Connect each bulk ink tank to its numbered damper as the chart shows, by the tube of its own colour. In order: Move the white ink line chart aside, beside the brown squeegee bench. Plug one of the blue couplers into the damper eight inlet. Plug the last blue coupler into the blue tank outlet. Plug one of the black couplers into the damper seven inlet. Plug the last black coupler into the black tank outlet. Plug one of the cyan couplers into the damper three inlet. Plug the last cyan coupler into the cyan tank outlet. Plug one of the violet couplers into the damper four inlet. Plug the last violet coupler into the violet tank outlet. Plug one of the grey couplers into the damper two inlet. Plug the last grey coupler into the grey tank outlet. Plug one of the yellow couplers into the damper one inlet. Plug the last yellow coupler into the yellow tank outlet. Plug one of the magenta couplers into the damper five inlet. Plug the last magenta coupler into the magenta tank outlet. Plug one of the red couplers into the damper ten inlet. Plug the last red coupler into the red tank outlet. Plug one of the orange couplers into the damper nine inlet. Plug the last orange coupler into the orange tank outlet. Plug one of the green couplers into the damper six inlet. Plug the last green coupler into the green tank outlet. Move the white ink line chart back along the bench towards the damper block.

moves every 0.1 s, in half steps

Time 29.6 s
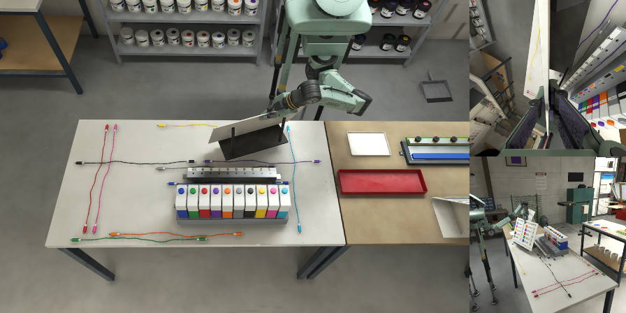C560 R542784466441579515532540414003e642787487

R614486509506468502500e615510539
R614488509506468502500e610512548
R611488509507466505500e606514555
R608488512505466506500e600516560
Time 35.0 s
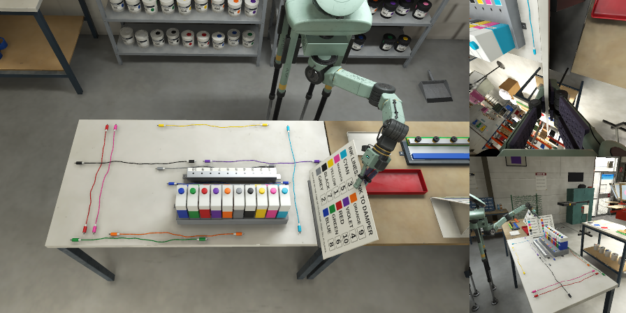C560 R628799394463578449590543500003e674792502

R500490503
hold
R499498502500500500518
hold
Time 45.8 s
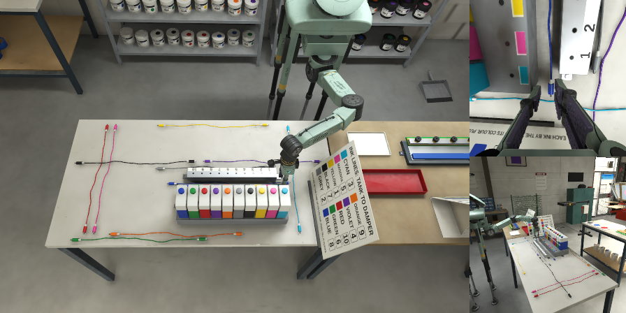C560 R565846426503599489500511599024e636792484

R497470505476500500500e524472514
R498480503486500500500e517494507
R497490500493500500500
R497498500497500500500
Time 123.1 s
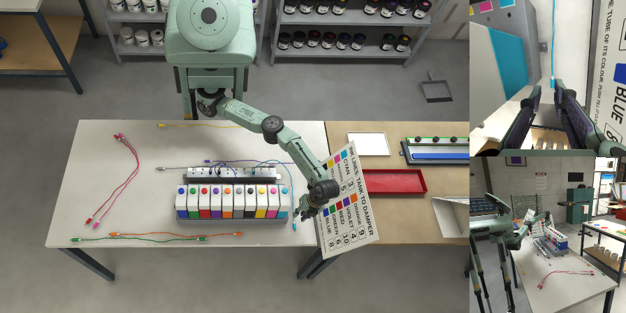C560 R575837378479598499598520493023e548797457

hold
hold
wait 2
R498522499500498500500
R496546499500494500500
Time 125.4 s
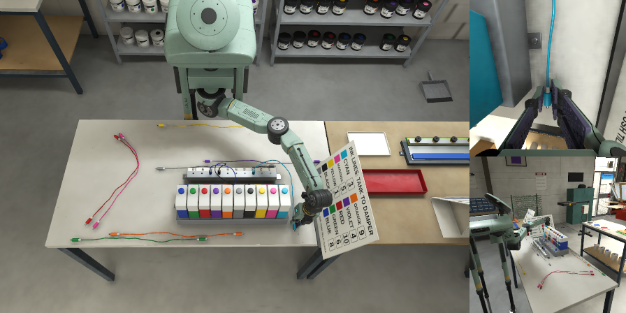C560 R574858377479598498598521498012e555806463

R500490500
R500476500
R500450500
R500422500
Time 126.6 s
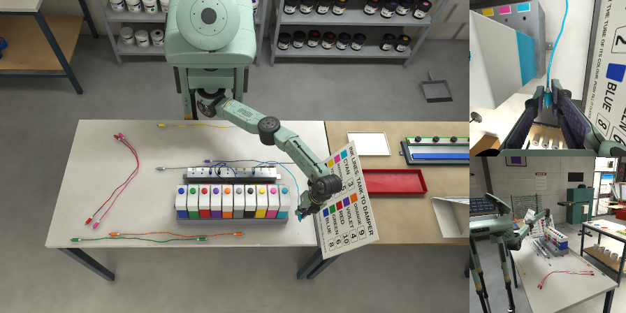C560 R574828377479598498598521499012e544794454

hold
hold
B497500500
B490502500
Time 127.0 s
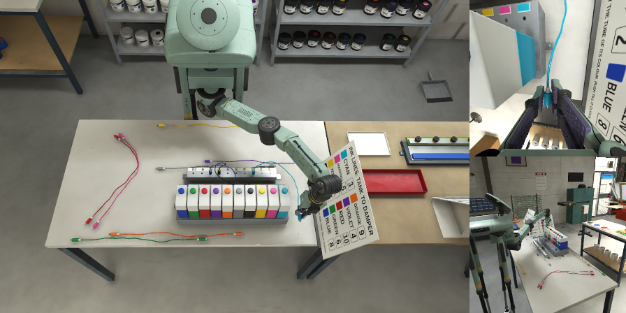C560 R574828377479598498598521499012e544794454

B480504500
B469505500
B459507501
B450508501
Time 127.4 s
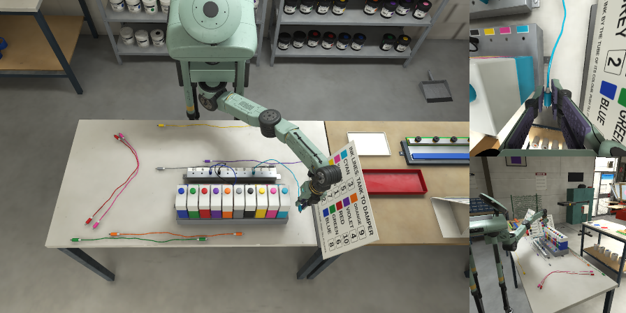C560 R576828390479598498598521499012e546794466

B444510500
B440511500
B435511500
B435511501
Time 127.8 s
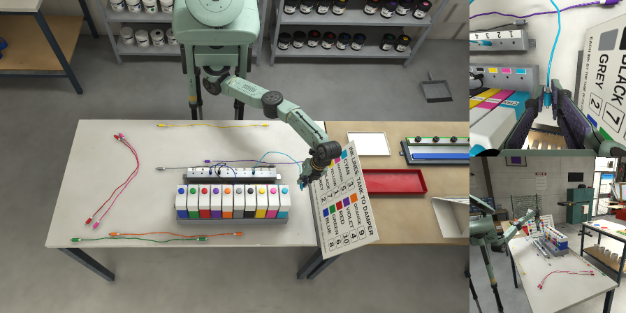C560 R581828416479598498598521499012e550794492

B435511501
B439511501
B442510500
B450508500
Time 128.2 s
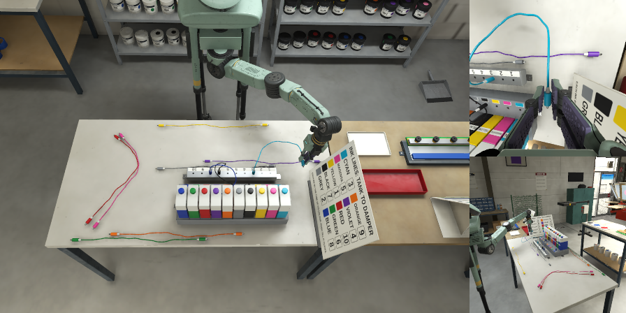C560 R586828443479598497598521499012e555794520

B458507500
B468506500
B478504500
B489502501
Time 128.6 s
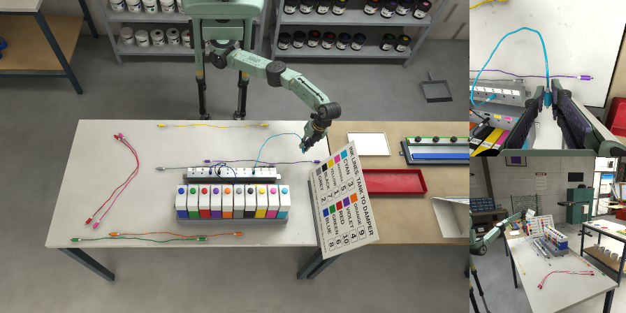C560 R588828459479598497598521499012e557794535

hold
hold
hold
hold
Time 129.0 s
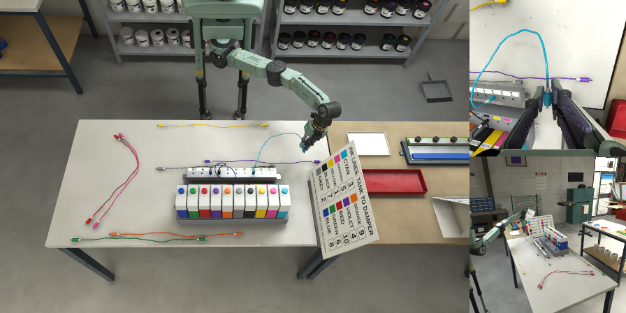C560 R588828459479598498598521499012e558794535

hold
hold
R487494494496506499500
R472488488491514499500
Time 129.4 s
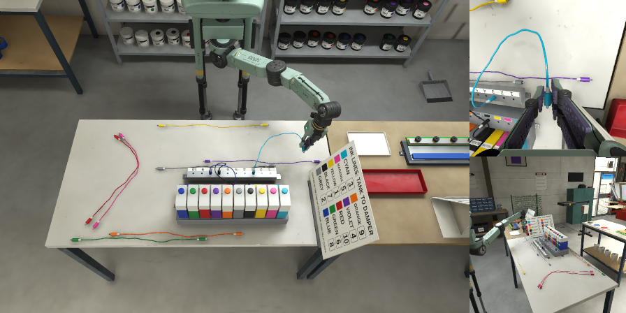C560 R587827459480598497598520497012e558794536

R457482482477534494500
R448480476462556491500
R450480477451574483500e558502582
R452482474444586475500e553512581
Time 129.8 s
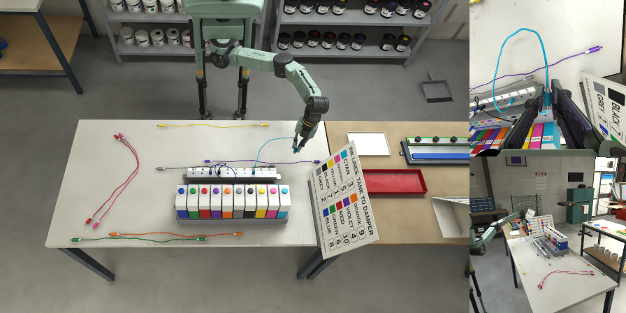C560 R577824454484597480590506457012e568793550

R455482473442588467500e547524569
R457484470444588461500e538532558
R461488465446584452500e531538546
R463492459444582444500e527542538
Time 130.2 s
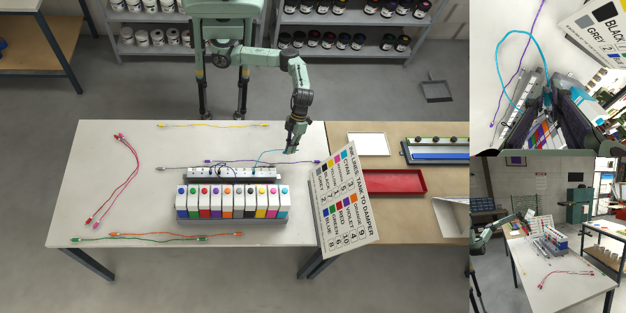C560 R568820447489586451541459419012e577799562

R468494455446578438500e521544532
R472498453449572433500e517548521
R477502450451566427500e513546516
R482506449450560421500e511544515
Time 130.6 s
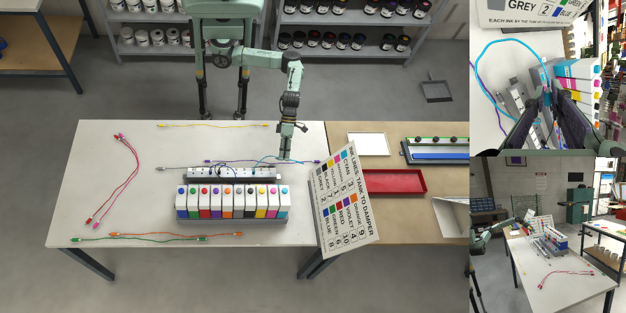C560 R561820437493567426468428438012e580808567

R485510448450554414500e509544511
R487512449453548411500e505536506
R489514449455542407500
R492520448457534409500
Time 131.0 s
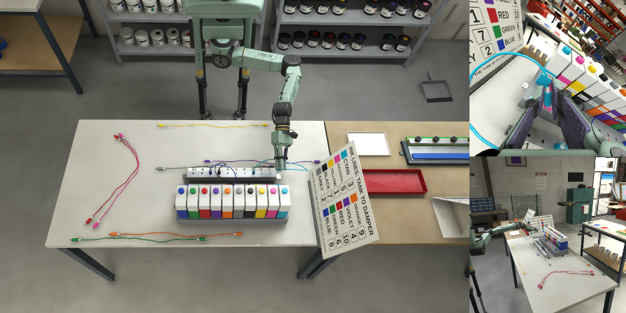C560 R558822426498540408411457484012e581816568

R493532447463522423500
R493544447474514440500
R495546455485508465500
R499536470495502487500
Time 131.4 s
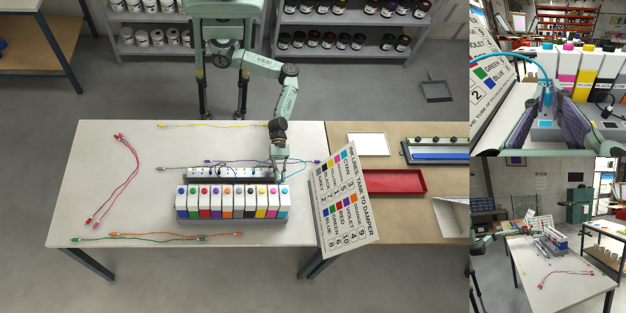C560 R557829415499521402400498501012e579826563

R501522484
hold
hold
hold
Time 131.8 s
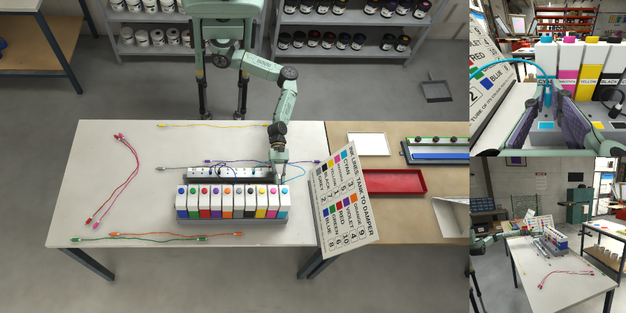C560 R557832413499520402400500501012e578828561

hold
hold
hold
R501502498
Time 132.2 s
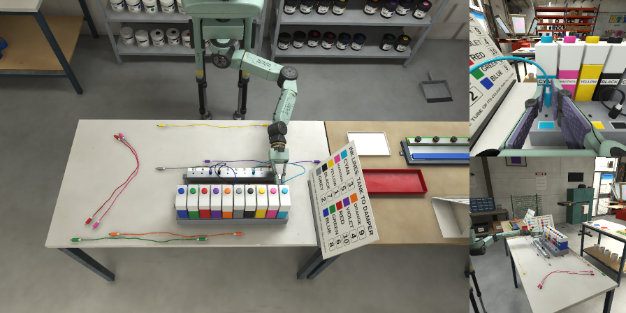C560 R557832413499520402400500501012e578828561

R503512500
R504524501498500499500
R504524501
R502520501
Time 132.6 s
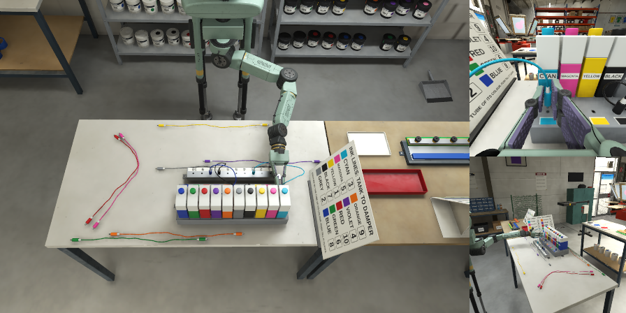C560 R557836413499520402400500501012e578831561

R499516502
R499516502
R501516508502500501500
R501520516
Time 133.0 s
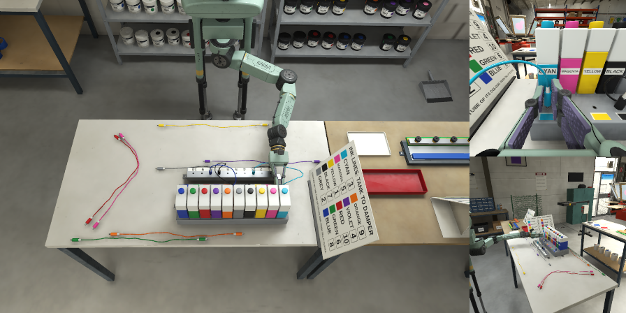C560 R557838414499519402400500501012e578834562

R501524516507500500500
R501530508510498500500
R503542500513498499500
R502554494514500500500
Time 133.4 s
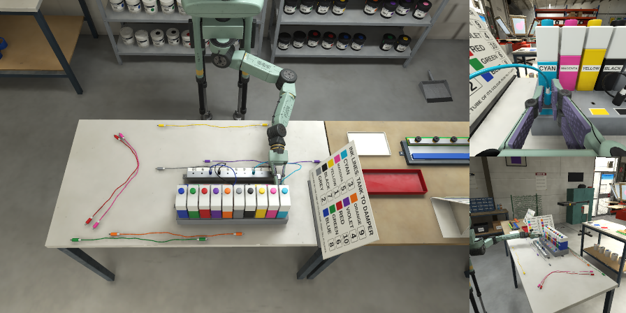C560 R557839415499519402400501501012e578835563

R502554494516500501500
R502546497513498502500
R502530497507498500500
R503512500502498501500
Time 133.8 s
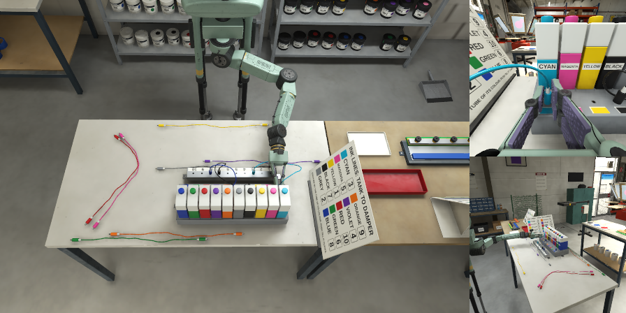C560 R557840415499520402400500501012e578834563

R503502500
R502496501500500500500
R502494501
hold
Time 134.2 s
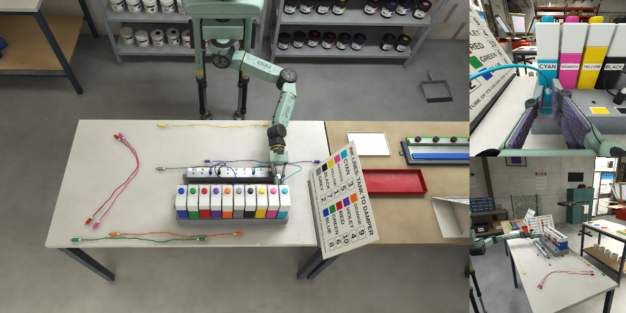C560 R557840415499520402400500501012e579834563

hold
hold
R500498500500500500500
hold
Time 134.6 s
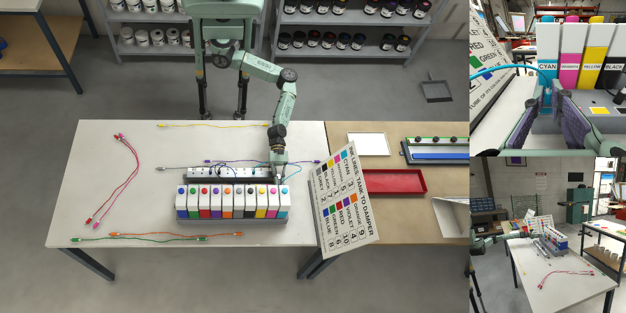C560 R557840415499521402400500501012e579833563

hold
hold
R500500500500500500500
hold
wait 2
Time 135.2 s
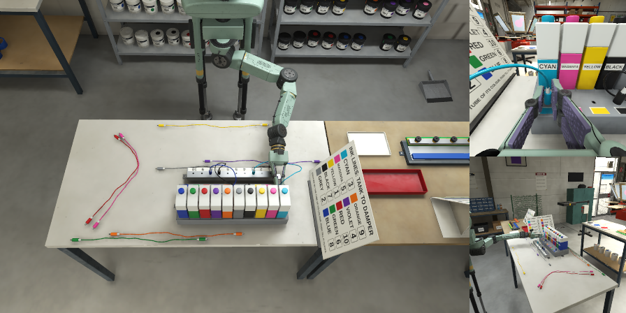C560 R557840415499521402400499501012e579833563

R500500500500500500511
hold
hold
hold
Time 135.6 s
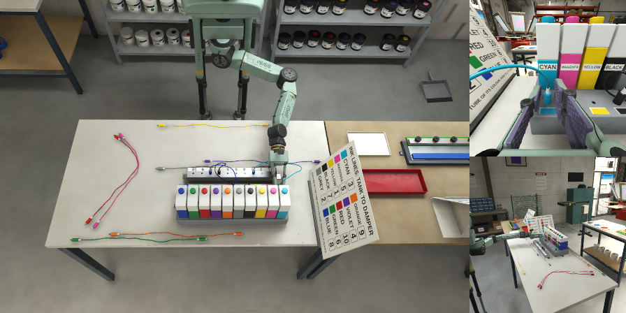C560 R557840415499521402400500501023e579833563

R499498504
R499490519500498503500
R494480537504498508500
R481466562516496519500
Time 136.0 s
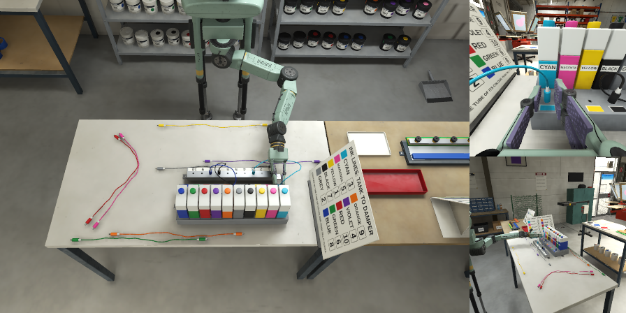C560 R557838419499522402400497500023e580832566

R467456582530490533500
R448450588543484547500
R431452581553478554500
R411460572559472556500
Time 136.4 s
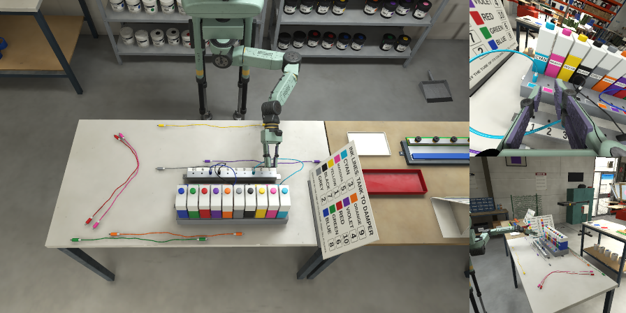C560 R547828437499548412407468484023e582812573

R395470566560466554500
R387490550559462548500
R380504538558456546500e445432411
R373516528562450541500e431434400
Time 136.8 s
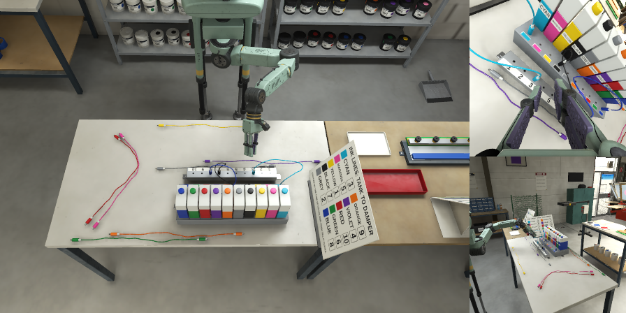C560 R523825448496580440433453442023e574795559

R375520525559448534500
R372522523558446528500e415490384
R377526522559444524500e409508385
R394536519553450515500e412508406
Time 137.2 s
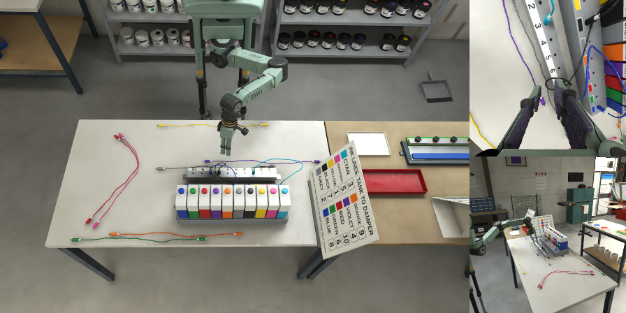C560 R497829453493597477473476407023e556791536

R411540516545456509500e423508429
R440536512531470505500
R469530505516484501500
R489516502
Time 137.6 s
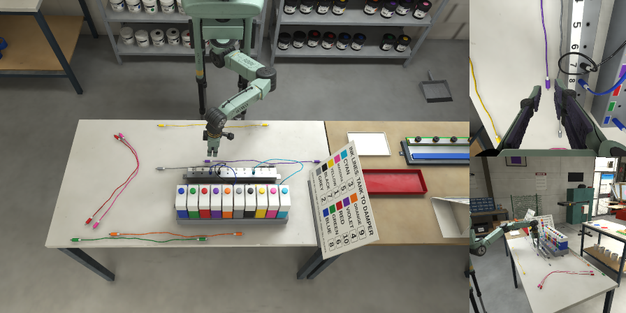C560 R483837456492600500497500400023e544793524

R497506500
hold
hold
hold
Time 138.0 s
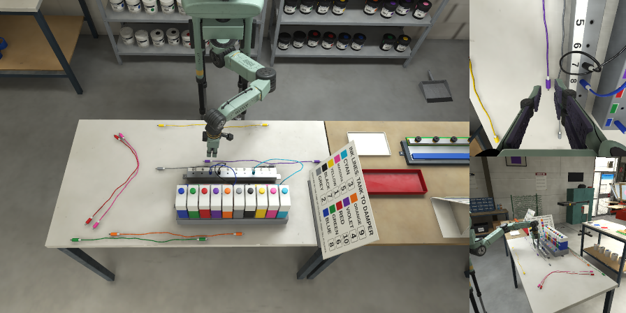C560 R482838456492600500498500400023e544794524

R498520499500498500500
R496544499
R493564500500496500500e508526496
R494570498e508530496
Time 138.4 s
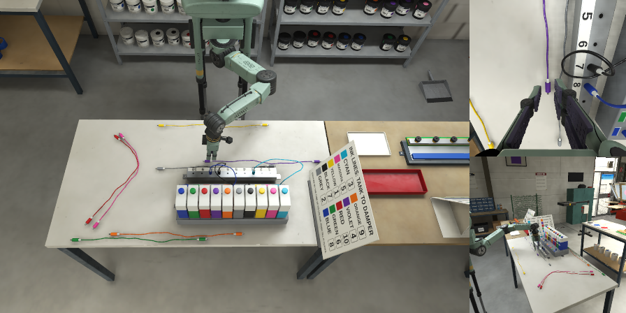C560 R482846456492600500499500400023e545797524

R496562499e507526497
R497550500
R500532500
R500518500
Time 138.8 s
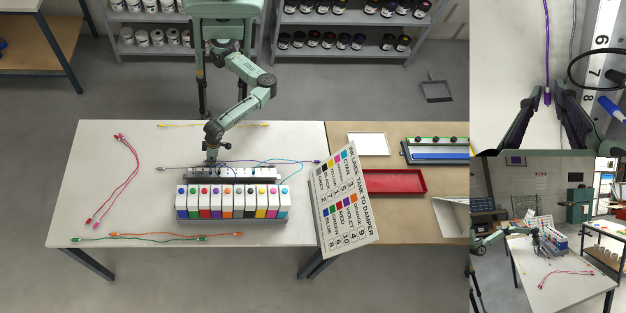C560 R481857456492600500500500400023e546802523

hold
hold
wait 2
R500502500502498501476
hold
